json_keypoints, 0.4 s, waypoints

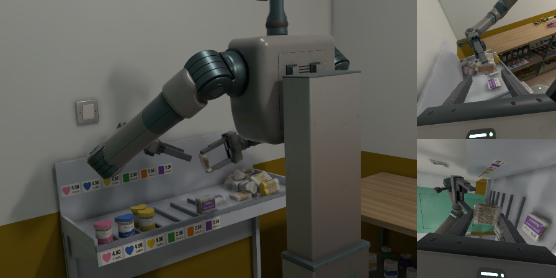R 587 -94 174, 1 97 -26, 0 -26 -97, 74. L 605 -1 214, -19 -88 -44, -97 25 -7, 86. Base. Camera -991 999 630, 80 -56 -19, -58 -81 -5
{"right": {"points": [586.5, -210.2, 204.6, 587.1, -82.2, 219.6, 587.3, -106.3, 128.3]}, "left": {"points": [628.6, 104.3, 266.5, 553.9, 12.0, 210.6, 656.7, -14.3, 217.8]}, "base": [0.0, 0.0, 0.000]}

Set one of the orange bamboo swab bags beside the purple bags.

{"right": {"points": [586.4, -209.9, 205.0, 586.9, -82.2, 218.6, 587.2, -105.6, 130.0]}, "left": {"points": [605.5, 32.7, 341.9, 543.3, -22.4, 240.3, 645.8, -49.8, 248.0]}, "base": [0.0, -0.1, 0.000]}
